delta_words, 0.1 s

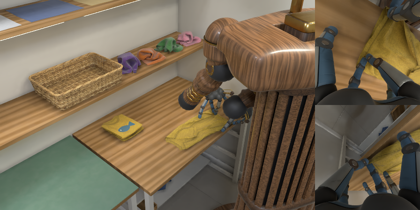R 451 1167 1555, -27 93 26, -67 -37 64, 0, tips 0 -8 180, 116 0 177, 0 10 179, -115 0 177. L 349 1165 1663, 5 99 -12, 41 -14 -90, 0, tips 0 6 182, 116 0 177, 1 -12 182, -115 0 177. Base. Camera 1196, -2 55 83, 100 3 0

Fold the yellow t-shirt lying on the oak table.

R right 0t500535474i500500500m500455462r499500500 L right 4 down 3 tipaway 0t500463472i500500500m499552456r500500500 B500500500
